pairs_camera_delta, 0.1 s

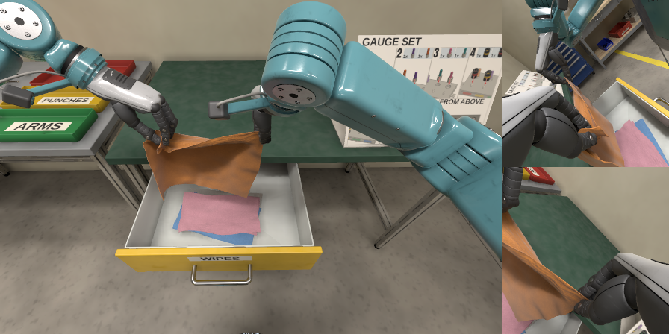R 23 -58 418, 0 63 78, -10 -78 62, 0, tips 14 44 123, 23 50 126, 5 45 124. L -180 -54 421, 10 66 75, -99 7 7, 0, tips 16 -45 123, 17 -58 126, 5 -53 124. Base. Head 0 49. Camera 1311, 0 -66 -75

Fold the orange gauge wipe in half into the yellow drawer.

R: position x=+0 y=+19 z=+6 rotation rx=+0.1 ry=+0.0 rz=+0.2 thumb thumb_x=+5 thumb_y=+24 thumb_z=-13 index index_x=-4 index_y=-21 index_z=-11 middle middle_x=+0 middle_y=-8 middle_z=-5 | L: position x=+0 y=+26 z=+12 rotation rx=+0.0 ry=-0.3 rz=-0.2 thumb thumb_x=+3 thumb_y=-22 thumb_z=-11 index index_x=+3 index_y=+21 index_z=-8 middle middle_x=+0 middle_y=+6 middle_z=-3
